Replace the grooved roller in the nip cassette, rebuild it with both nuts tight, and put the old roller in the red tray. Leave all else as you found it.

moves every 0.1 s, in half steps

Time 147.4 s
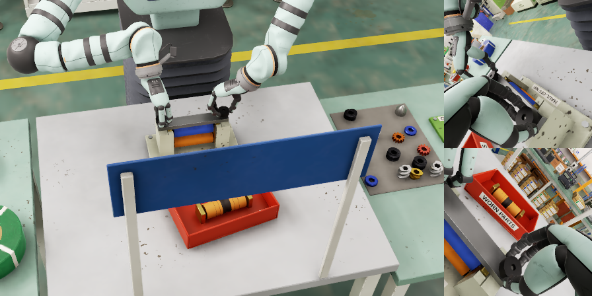C547 R478782537500600500531500405019t508522604i523553605m503554605e396750558 L518782546500600499600500504020t517477604i519443606m502447605e567684587

R500496502500550500500t515533485i494480491m501487494
R500496502500536500500i493479490
hold
Rt519533485i493479490
Rt520533484
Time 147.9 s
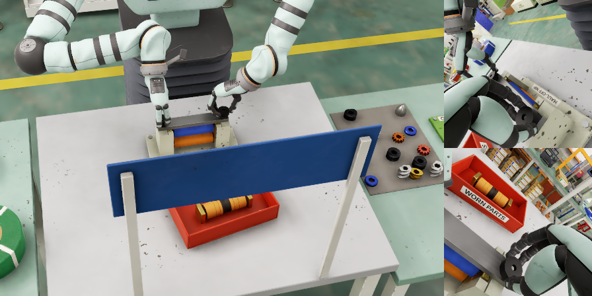C547 R479782537501600500512500401018t505523603i522552605m503555605e401748555 L518782546500600500600500504020t517477604i519442606m502447605e567684587

L497496508502510500500
Rt522533484i496479490 L497496508502536500500e502526486
L497496508500554498500e507540481
L499496508500538498500
Ri503481493m500489495
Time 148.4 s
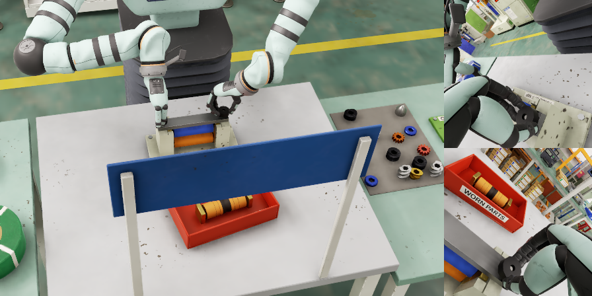C547 R478782537501600500512500401020t508521604i513555605m503553604e401748555 L518782546500600499598500478020t518477604i518442606m502448605e569689585

hold
hold
Ri501479491m501491496 L499496510502534500500e490522484
L499496510502558500500e483536475
L501496510502542498500e484526482
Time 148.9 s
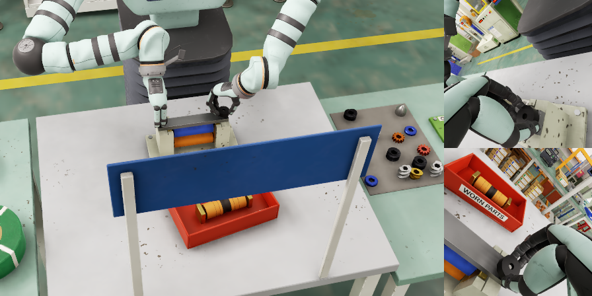C547 R477782537501600500512500401019t511522604i517555605m503552604e401748555 L517782546500600500590500456019t521477604i518443606m502449604e568692583

Lt485470486i498529487e493514491
Ri500478491m500492496
R505496505 L502496512
Rt512527490i498482493m500494497 L502496512502506500500t488476491i498522492m502506497
Rt504509498i494494498m500499500 Lt495492498i499508498m501502499
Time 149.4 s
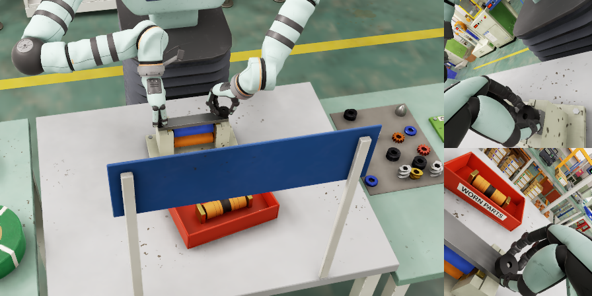C547 R477782537501600500511500401018t512522604i522555605m503550603e401747555 L517782546500600500588500453018t523477604i517443606m502450604e568693582

Rt498500500i496501500m500503501 Lt499500500i500499500m500499500
Rt499499500i499502500m501503501 Lt499501500i501499500m500498500
Rt501499500i499502500m501503501 Lt498502500i501498500m500497500
Rt502498500i499503500m500503500 Lt498503500i501498500m500496500
Rt503495500i498506500m500507500 Lt497506500i500495500m500493500
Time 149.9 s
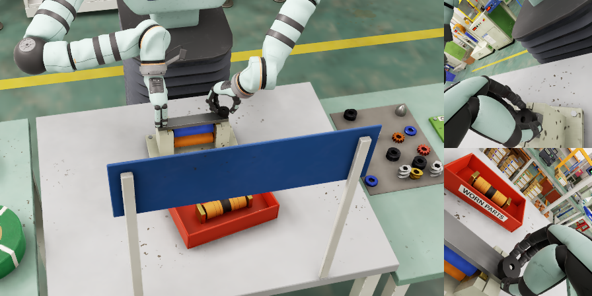C547 R478782537500600500511500401026t510519604i519559605m503555604e401747555 L518782547500600500588500452025t522479604i519439606m501445605e567693582

Rt503491500i499511500m500514500 Lt495510501i500492500m500486500
Rt502491500i499510500m501517500 Lt493510501i499492499m502484500
Rt501494500i500506500m500509500 Lt494507501i499495499m503491500
Rt500498500m500502500 Lt495503500
Lm501501500
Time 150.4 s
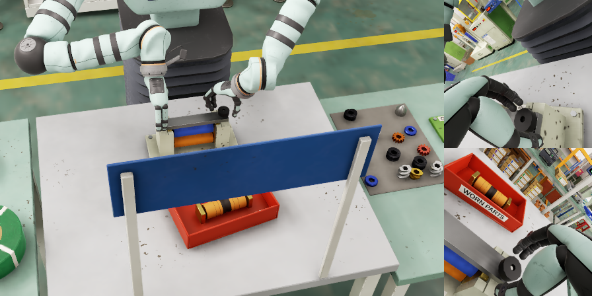C547 R478782537500600500511500401047t512510604i518569605m503569605e401748555 L518782547500600500587500452047t514490605i517431605m503430605e567694582

R499494504t500498500i500502500m500501501 L500496502t498502500i500498500m500499500
R501484504t500493500i500507500m500507501 L500486502t499507500i500493500m500494500
R500474502 L502472502498498500500i500494500
R490462499496492501500 L511460506494492501500
R480454495494482501500e469488508 L521454507490484503500
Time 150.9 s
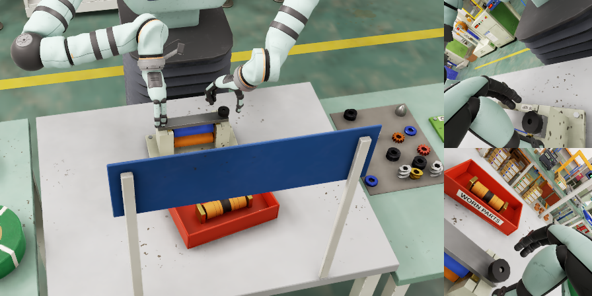C547 R477776536500600498516498401060t512503604i518575605m503576606e400744554 L519776547499600497590499456059t513496605i518425605m503425605e569690584

R471452494490474499500e450498521 L531454509485476504500
R465456491488470498500 L537460509485470506500t500501500
R471468492492476499500 L531468509487474506500
R479478495494482499500 L523476507489482505500
R481478493494484499500 L521478505490484503500
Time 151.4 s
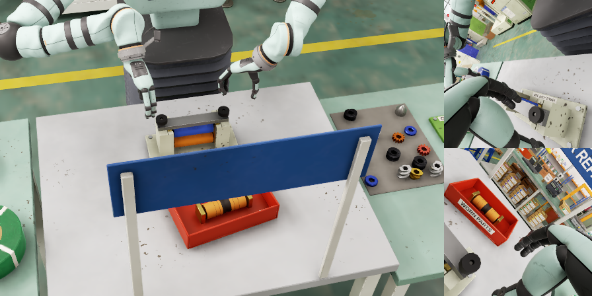C547 R469767534502600491537491408060t512503604i518575605m503576606e387743561 L527767548497599484597499477060t513497605i517425605m503425605e581681597

R479476493494482499500 L523476505490482503500e533494535
R473468492490476499500 L529468506487476504500e541492548
R465462491488472500500 L535462509483472506500
R469466493490474501500 L531466511485476504500
R478476497494482499500 L523476507490482503500
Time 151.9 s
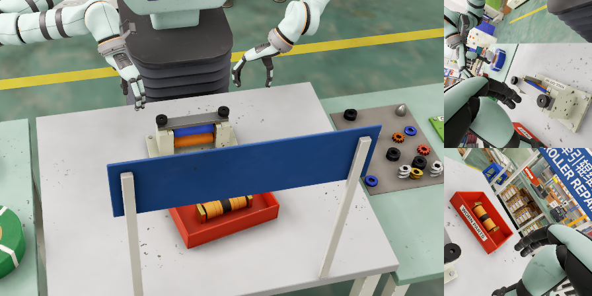C547 R461759531506598483557483419060t512503604i518575605m503576606e375739569 L535759549498596471600502499060t513497605i517425605m503425605e591678610

R488486496498492500500 L512486502
hold
R500498500500500500500 L502498500500500500500
hold
L499496504
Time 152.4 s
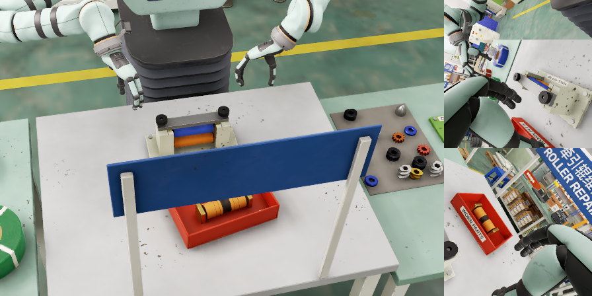C547 R460758531506598483559483421060t512503604i518575605m503576606e373738571 L536758549498595469600502501060t513497605i517425605m503425605e592677613

hold
hold
hold
hold
hold
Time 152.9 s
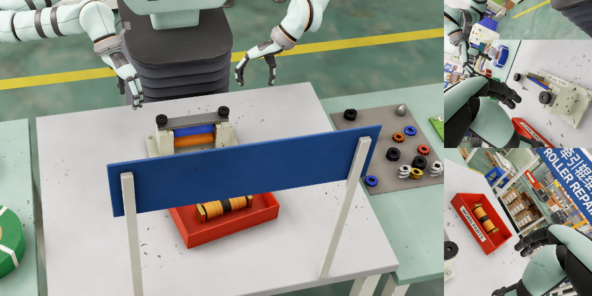C547 R460758531506598483558483421060t512503604i518575605m503576606e373738571 L536758549498595469600502501060t513497605i517425605m503425605e592677613

hold
hold
hold
hold
hold
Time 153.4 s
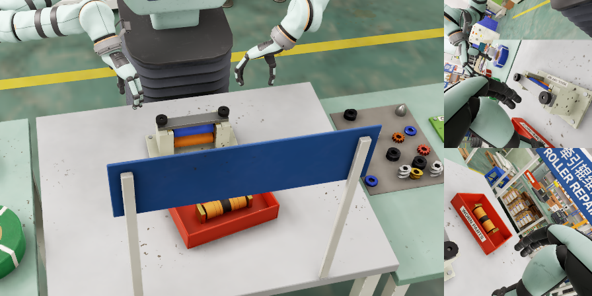C547 R460758531506598483558483421060t512503604i518575605m503576606e373738571 L536758549498595469600502501060t513497605i517425605m503425605e592677613

done
